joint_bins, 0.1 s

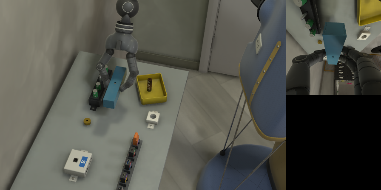R joints 114 48 -109 131 -43 3 15, 644 -16 929, 20 57 -80, -95 33 0, 34, tips 0 -29 177, 15 26 178, -15 27 178. Torso joints 528. Camera 674 1102 2117, -7 -66 -74, -100 9 2

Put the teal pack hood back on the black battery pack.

128 134 127 124 127 133 120 31 128 128 128 128 128 128 128 128 128 129
